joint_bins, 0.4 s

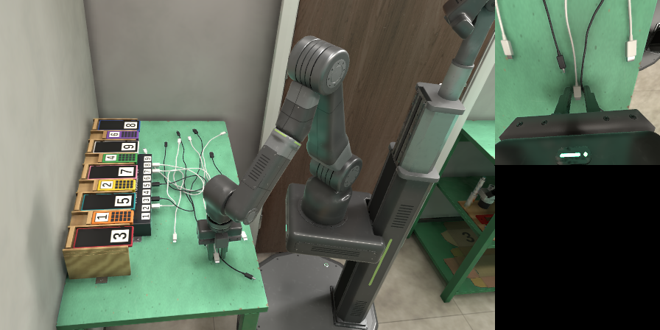R joints -48 37 105 0 38 -59, 376 255 15, 0 0 -100, -95 -30 0, 24. Torso joints 357. Camera 335 990 895, -1 -79 -61, -99 -7 11

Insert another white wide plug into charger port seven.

128 128 128 128 128 128 1 128
